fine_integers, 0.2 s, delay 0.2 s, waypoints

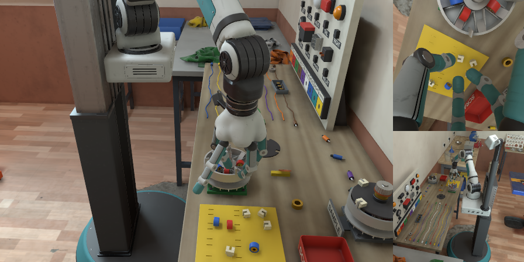R 329 -503 129, 2 10 -99, 86 -50 -3, 24, tips 0 -20 147, 111 -36 131, 12 16 147, -12 16 147, -111 -36 131. Base. Camera 234 -1089 565, 1 86 -51, 100 -1 0
32912,-50303,12865,-26541,-15231,-1092,2389,0,-2041,14692,11077,-3584,13118,1151,1601,14653,-1183,1578,14689,-11130,-3646,13057,0,0,0

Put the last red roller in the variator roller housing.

31609,-54110,10971,-22913,-20035,-1604,2417,0,-2050,14693,11428,-3669,12761,1198,1571,14668,-1253,1655,14673,-11405,-3727,12782,-44,46,-1
